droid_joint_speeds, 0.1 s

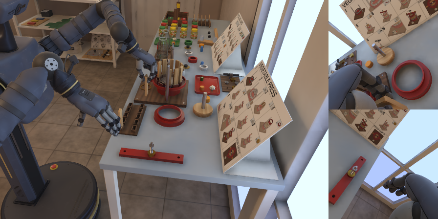R joints 98 61 -63 120 79 -98 55, 478 -248 203, 0 0 -100, 100 0 0, 96, tips 15 -12 123, 21 106 124, 4 106 125, -13 107 122, -28 104 102. L joints 125 33 -108 104 83 -77 79, 558 116 175, 0 0 -100, -99 -15 0, 6, tips 14 -35 124, 24 -55 126, 6 -57 125, -10 -42 56, -22 -41 51. Torso joints 580. Base. Camera 730 -795 689, -8 81 -59, 99 13 4

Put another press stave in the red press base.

[-0.03, 0.02, -0.01, 0.04, -0.02, 0.03, 0.02, 0.00, 0.000, 0.000, 0.000, 0.000, 0.000, 0.000, 0.000, 0.000, 0.000, 0.000, 0.000, 0.000, 0.000, 0.000, 0.000, 0.08, 0.57, -0.16, 0.04, -0.08, 0.03, -0.28, 1.00, 0.000, 0.000, 0.000, 0.000, 0.000, 0.000, 0.000, 0.000, 0.000, 0.000, 0.000, 0.000, 0.000, 0.000, 0.000, 0.018, 0.000, 0.000, 0.00]
